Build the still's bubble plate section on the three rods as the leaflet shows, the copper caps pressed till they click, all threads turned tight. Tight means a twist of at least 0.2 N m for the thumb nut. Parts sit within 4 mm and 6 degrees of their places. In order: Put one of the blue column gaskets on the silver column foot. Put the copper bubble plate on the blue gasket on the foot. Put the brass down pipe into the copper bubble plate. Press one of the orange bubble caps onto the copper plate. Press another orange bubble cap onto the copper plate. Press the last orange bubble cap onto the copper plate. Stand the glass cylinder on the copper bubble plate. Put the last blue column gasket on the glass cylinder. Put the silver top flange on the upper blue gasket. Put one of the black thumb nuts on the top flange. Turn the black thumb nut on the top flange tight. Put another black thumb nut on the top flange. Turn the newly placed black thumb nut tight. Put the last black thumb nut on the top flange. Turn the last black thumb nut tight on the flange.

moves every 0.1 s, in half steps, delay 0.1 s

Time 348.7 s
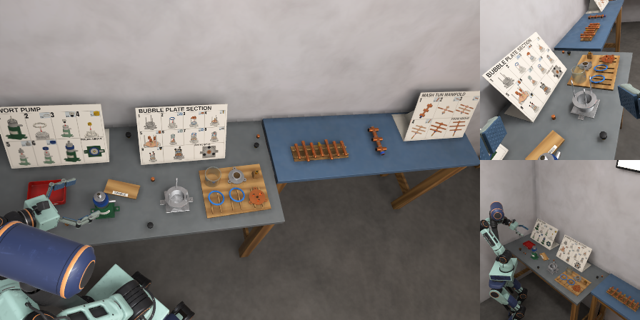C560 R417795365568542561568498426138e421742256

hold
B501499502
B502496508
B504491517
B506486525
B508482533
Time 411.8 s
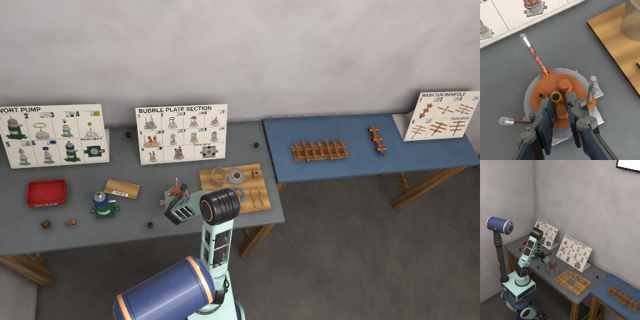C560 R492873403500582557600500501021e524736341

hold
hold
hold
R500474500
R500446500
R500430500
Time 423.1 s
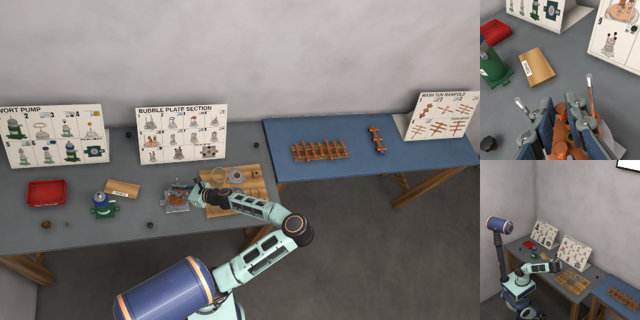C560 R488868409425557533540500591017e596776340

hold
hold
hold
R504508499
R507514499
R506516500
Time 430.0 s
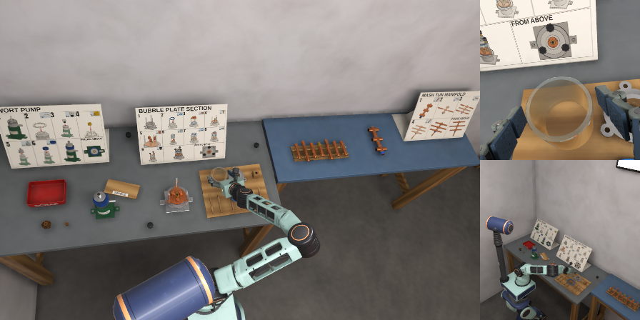C560 R540879437471568567592500540094e601778332

R500500500
hold
R500500500500500500481
hold
hold
hold
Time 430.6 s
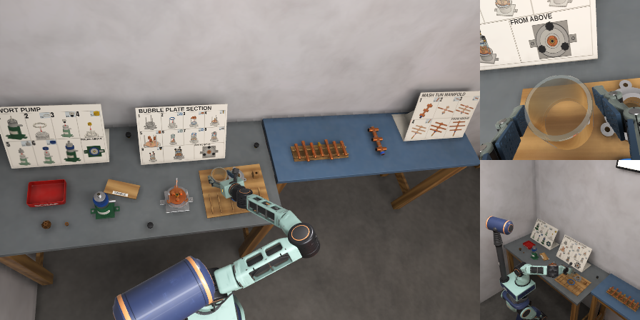C560 R540879437471568568592500540082e601779332

hold
hold
R500474500500500500495
R496446498500498500500
R479426487500490500500
R462418478500482500500
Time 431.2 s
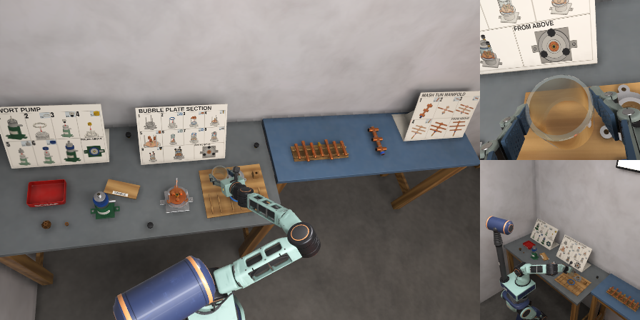C560 R540874437470568567591500540079e598772331

R454416472501478501500
R449414469501474501500
R446414466500472500500
R440418466500470500500
R433430461501468501500
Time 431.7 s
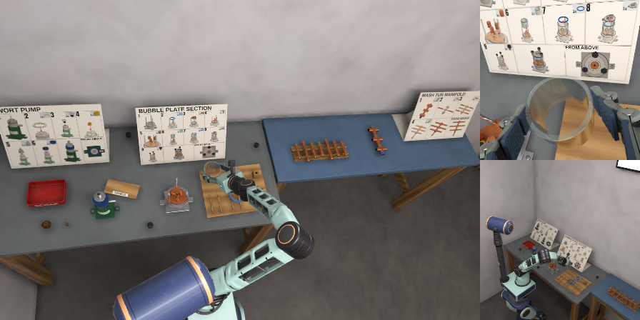C560 R527851429456567560581500559079e581748323

R429442457501464501500
R426460454501462501500
R425474455500462503500
R426490457500462503500
R429500457501462501500
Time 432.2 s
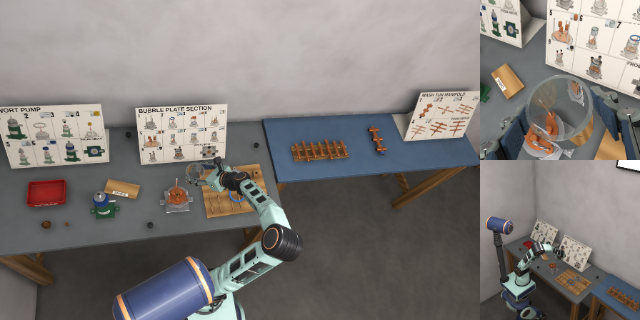C560 R508837417439567542557500582079e569739318

R438508460501468501500e512514524
R451508469500476500500e511514523
R475506482500486500500e505508514
hold
hold
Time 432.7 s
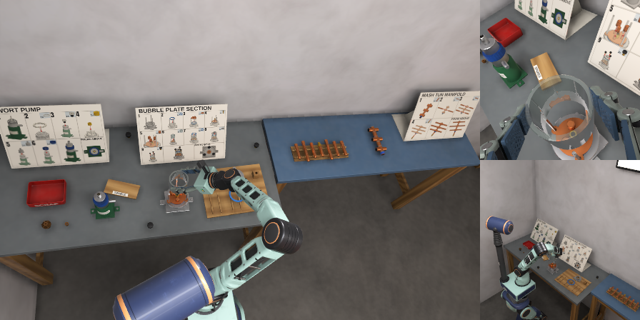C560 R493839408431567526534499594079e571741324

R500498500
hold
hold
hold
R499506499
R497514500499500499500
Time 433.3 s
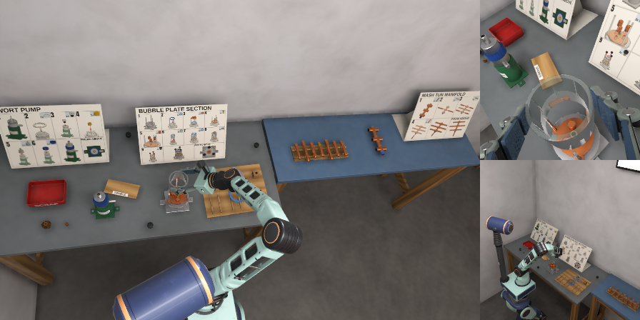C560 R493839408430567526534500594079e571741324

R497516500
R500516500
R501522499
R500528500
R500540500
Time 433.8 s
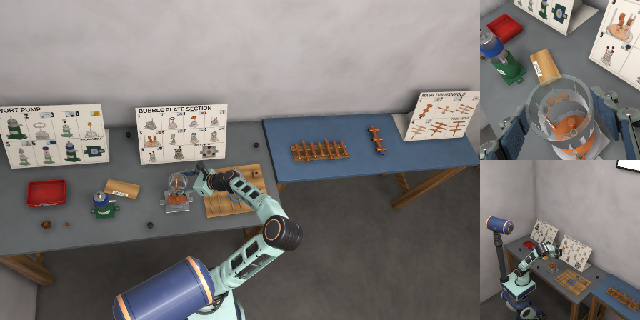C560 R493845408431568525534500594079e573745328

R501548499
R501552499
R500552500
R500550500
R501546499
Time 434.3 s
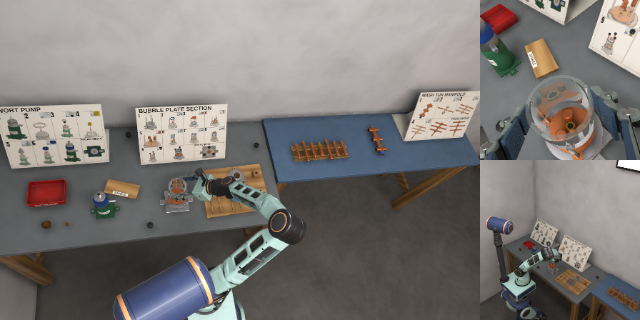C560 R493857408431567525534500594079e579752335

R501536499
R500524500
R500512500
hold
hold
